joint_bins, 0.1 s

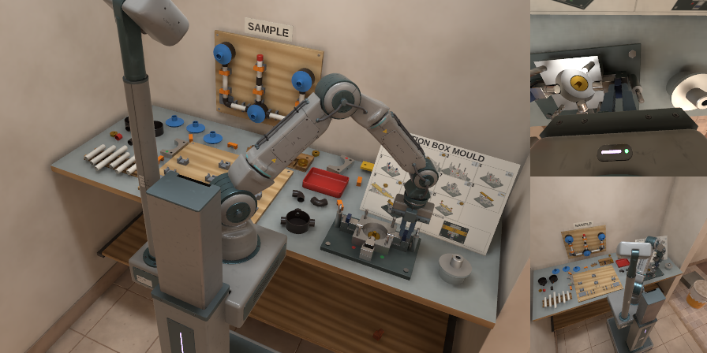R joints 43 40 -16 98 14 44 -66, 369 -437 926, -1 0 -100, 1 -100 0, 11. Torso joints 558. Base. Camera -770 -467 1868, 74 33 -58, 43 -90 4

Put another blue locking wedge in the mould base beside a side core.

128 129 128 128 128 127 128 0 128 128 128 128
